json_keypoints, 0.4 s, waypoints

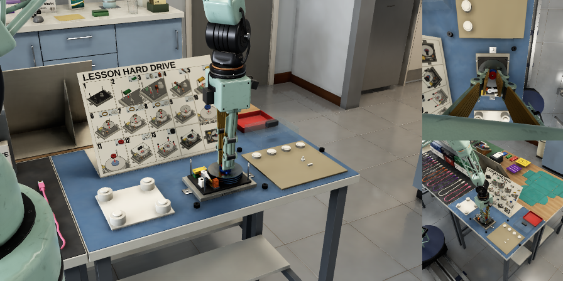R 763 157 69, 1 0 -100, -52 -86 -1, 22. Base. Camera -110 -517 665, 69 57 -44, 64 -77 0
{"arm": {"points": [761.9, 157.0, 189.1, 773.9, 175.4, 69.3, 752.0, 139.1, 69.0]}, "base": [0.0, 0.0, 0.000]}

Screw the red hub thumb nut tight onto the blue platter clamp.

{"arm": {"points": [762.5, 157.0, 189.1, 777.3, 162.5, 69.1, 748.3, 151.8, 69.0]}, "base": [0.1, 0.0, 0.000]}
